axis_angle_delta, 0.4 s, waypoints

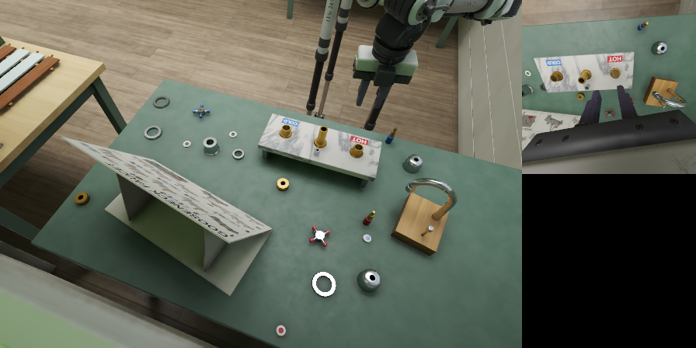R 727 113 250, -1 0 -100, -28 96 0, 30. Base. Camera 1284 115 719, -48 -24 -84, -44 90 0

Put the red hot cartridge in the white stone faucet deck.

position: 11.4 8.0 -9.0; rotation: -0.04 -0.03 1.00 8.5
